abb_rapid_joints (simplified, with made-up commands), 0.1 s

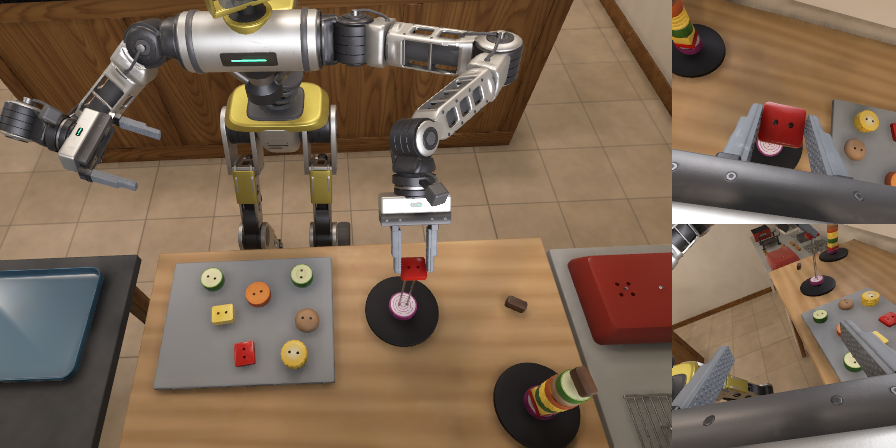R joints 26 47 9 122 -62 85 -29, 356 -175 1124, 12 93 -34, 99 -14 -4, 110. L joints 110 67 -100 109 -113 64 50, 551 318 1075, 70 3 -71, 4 -100 0, 44. Torso joints 396. Camera 881 213 1732, -53 -3 -85, -2 100 -3
T_ROB_R: MoveAbsJ [25.8,46.8,8.5,121.7,-62.4,85.2,-28.6], v10, fine, tool0;
T_ROB_R: g_MoveTo 110.0;
T_ROB_L: MoveAbsJ [110.1,66.7,-100.3,108.7,-112.8,64.0,50.1], v10, fine, tool0;
T_ROB_L: g_MoveTo 43.6;
Set_torso [396.5];

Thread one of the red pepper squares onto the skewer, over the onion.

T_ROB_R: MoveAbsJ [26.0,46.8,8.2,121.5,-62.6,85.2,-28.6], v20, fine, tool0;
T_ROB_L: MoveAbsJ [107.3,67.1,-102.4,109.4,-116.1,60.8,52.5], v150, fine, tool0;
T_ROB_L: g_MoveTo 40.1;
